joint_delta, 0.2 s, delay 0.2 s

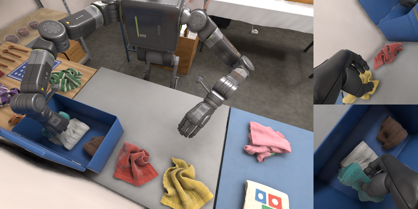R joints 99 24 -113 44 -75 81 115, 607 -314 892, -8 -65 -75, 10 75 -66, 8, tips 17 35 125, 21 59 126, 4 58 125, -13 53 123, -28 53 109. L joints 28 57 -15 112 -108 54 172, 512 265 943, 30 -22 -93, -76 53 -37, 30, tips 15 -24 124, 21 -70 125, 4 -69 125, -12 -70 122, -27 -71 110. Torso joints 262. Base. Camera 785 213 1514, -53 -14 -84, -24 97 0

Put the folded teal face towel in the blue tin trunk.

R480478504486501484508492t501529488i499483493m500492496r501500499l500500500 L500500500500500500500501t500500500i500500500m500500500r500500500l500500500 B500500500
